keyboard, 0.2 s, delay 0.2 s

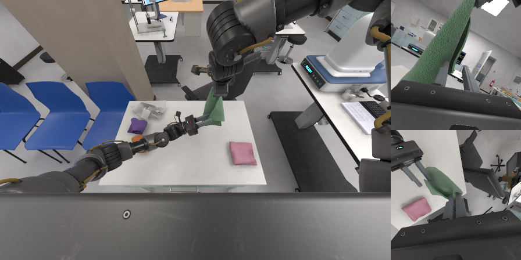R 93 367 436, 8 85 53, 0 -53 85, 3. L 68 532 406, 93 -31 21, 12 -28 -95, 31. Base. Camera 1543, 0 85 53, 100 0 0

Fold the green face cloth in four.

R> x3
